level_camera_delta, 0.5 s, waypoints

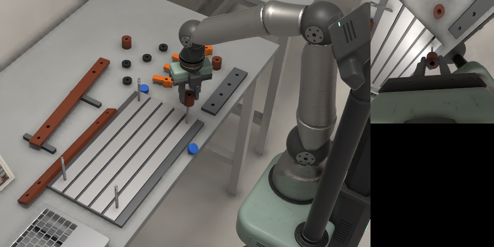R 73 1230 1265, 0 100 0, 95 0 30, 32. Base. Camera 1349, 4 73 68, 100 -5 0

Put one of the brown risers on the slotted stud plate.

R500573500500500500492 B500500500
